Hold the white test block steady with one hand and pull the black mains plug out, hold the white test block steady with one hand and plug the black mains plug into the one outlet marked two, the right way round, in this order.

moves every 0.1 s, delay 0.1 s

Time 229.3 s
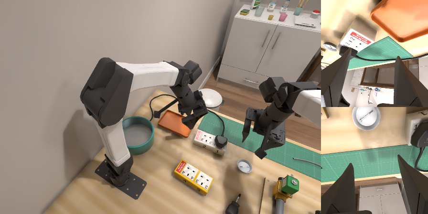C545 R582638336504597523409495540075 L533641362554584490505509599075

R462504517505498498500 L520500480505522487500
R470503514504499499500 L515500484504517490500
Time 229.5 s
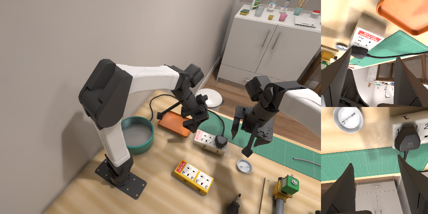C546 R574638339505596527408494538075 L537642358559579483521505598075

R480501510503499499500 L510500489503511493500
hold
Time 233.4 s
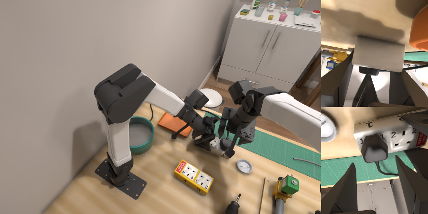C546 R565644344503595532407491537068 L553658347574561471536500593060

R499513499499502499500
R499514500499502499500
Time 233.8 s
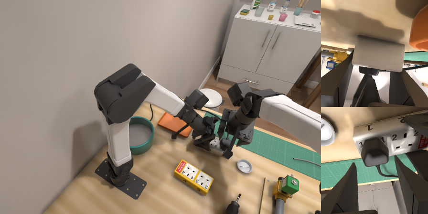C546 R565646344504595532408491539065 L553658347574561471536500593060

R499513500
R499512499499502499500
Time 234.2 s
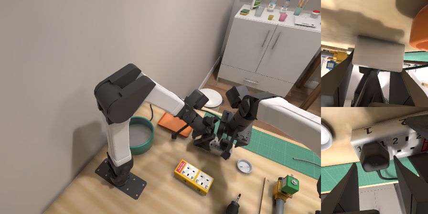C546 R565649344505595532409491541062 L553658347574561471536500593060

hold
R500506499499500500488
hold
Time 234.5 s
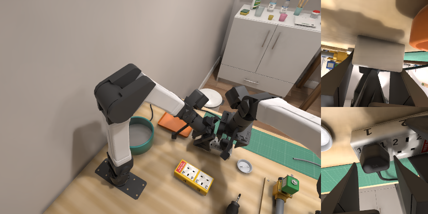C546 R565650344505595532409491541062 L553658347574561471536500593060

R499506499
R499505500
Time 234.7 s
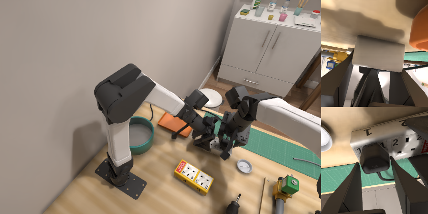C546 R565650344505595532409491541050 L553658347574561471536500593060

hold
R500507500
R499511500
R499515499
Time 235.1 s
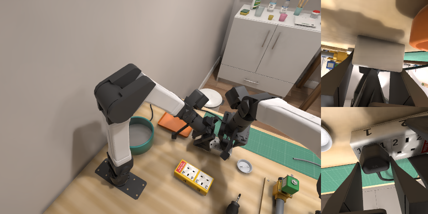C546 R565650344505595532409491541050 L553658347574561471536500593060

R500517499499500499500
hold
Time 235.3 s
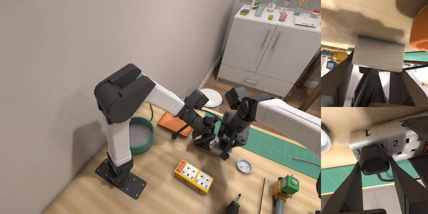C545 R565651345505595532409491541050 L553658347574561471536500593060

R500515498499500500490
R500515498498500500490
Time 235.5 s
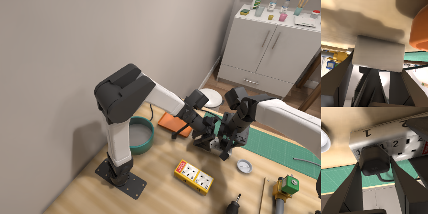C545 R564651345506594532409491541050 L553658347574561471536500593060

R499516498498500500490
hold
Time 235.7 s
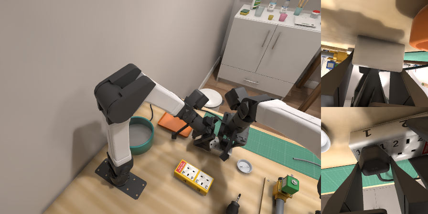C545 R565651345505594533409491541049 L553658347573561471536500593060

hold
R499516498
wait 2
R498502502501500501500 L473528492497497516500
R498488506506500500500 L443553485494493531500
R507473516512501496500 L415569475491491545500
R516457526518502491500 L391581465489491557500
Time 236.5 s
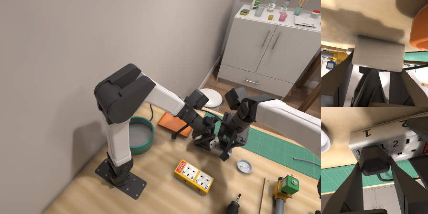C545 R565650345506594534409491541049 L552659347572563472535501594060

R519444531523503489500 L372587459487491565500
R516434534525504493500 L358589456485491570500
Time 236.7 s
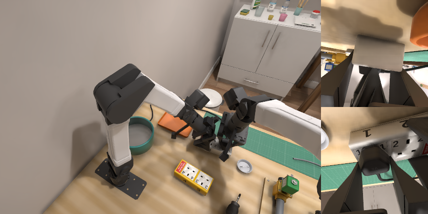C545 R565650346509593536408494539049 L551660347571566474534501594060

R489434527520502511500 L357588454485491570500
R461436520515500529500 L358587453
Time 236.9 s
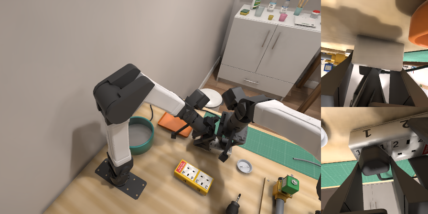C545 R565649346510592537408494538049 L550661348570567474533502594060

R457435519514499531500
R466435522517500522500 L360587456
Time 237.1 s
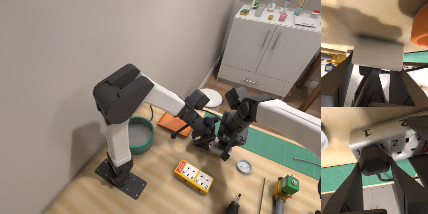C545 R564650346501594534409487539049 L550661347569567473534502594060

R494434530523503501500
R522434537527506484500
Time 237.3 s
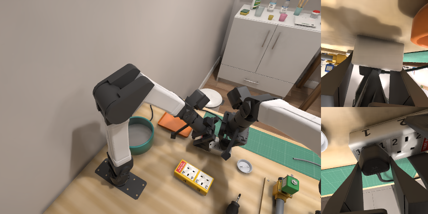C545 R564649346500594534409486539049 L550661347569567473534502594060

R528434538528507483500
R519435535525505492500 L360588455
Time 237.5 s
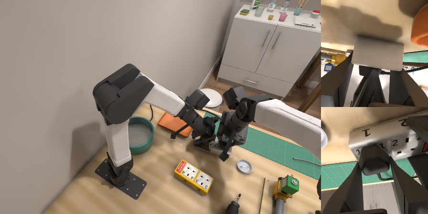C545 R565649346509592537408494538049 L550661347569567474533503594060

R491438527519502513500
R463439518514500530500 L361588456
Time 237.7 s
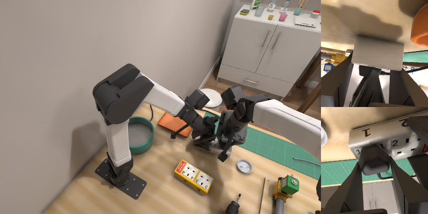C545 R565649346510592538408495538049 L550661347569567474533503594060

R458442515512499530500 L369586458486492565500
R464447515513500522500 L380582462487492559500
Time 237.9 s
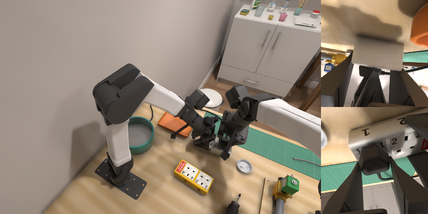C545 R564648346501594535409487539049 L550661347569567474533503594060

R479453518515501510500 L400574468488492549500
R492459521517502502500 L419565474489493540500
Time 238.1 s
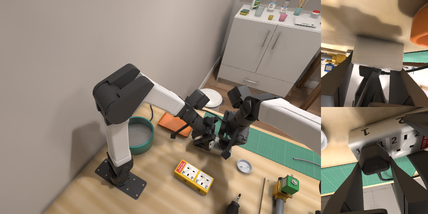C545 R564649346500594535409486539048 L550661347569567473534502594060

R495460522517502500500 L423564475490493539500
L423564475
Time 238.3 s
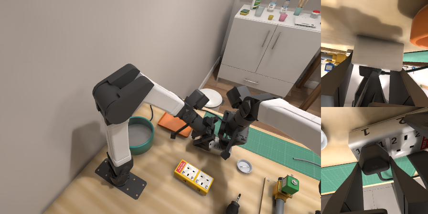C545 R564649346503594535409488539048 L550660347570566473534502594060

hold
hold
R510452530520504494500 L402576469488492550500
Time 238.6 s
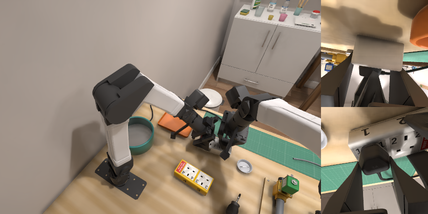C545 R564649346504593535409489539048 L551660347571565474534501594060

R523443537524505486500 L383584463486492559500
R524437539526505486500 L372585459486492564500
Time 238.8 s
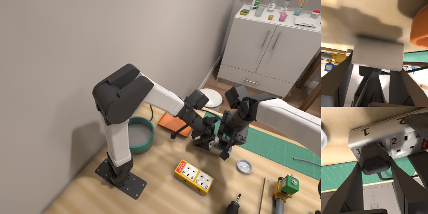C545 R565648346507593536408491539048 L550661347570566473533502594060

R517434538525504494500 L363588455486492568500
R490436530520502513500 L361589454485492569500
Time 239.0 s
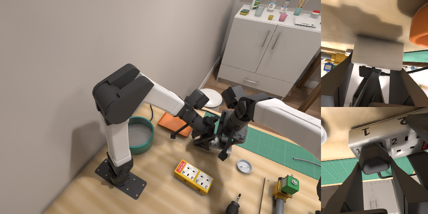C545 R565648347511592538408495539048 L550661347570567474533503594060

R462437523515499529500 L360589455
R457437521514498530500
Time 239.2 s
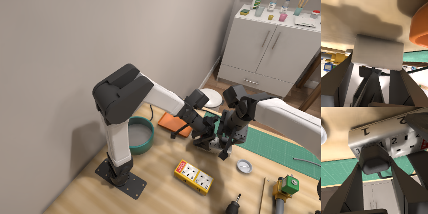C545 R564647347506593537408490539048 L550661348570567474533503594060

R466438523517499521500
R493437531523502500500
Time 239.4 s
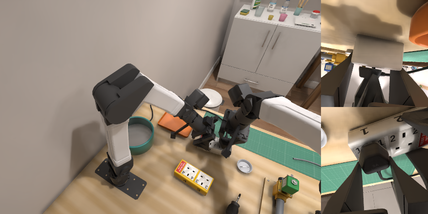C545 R564647346499594534410484540048 L550661347570567473533503594060

R520436539528505483500
R525436540528506483500
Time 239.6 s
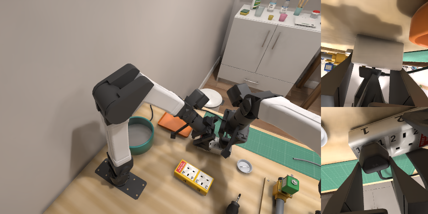C545 R564647346505593536408490539048 L550661347570567474533503594060

R516438537525505494490
R487443528519503516490
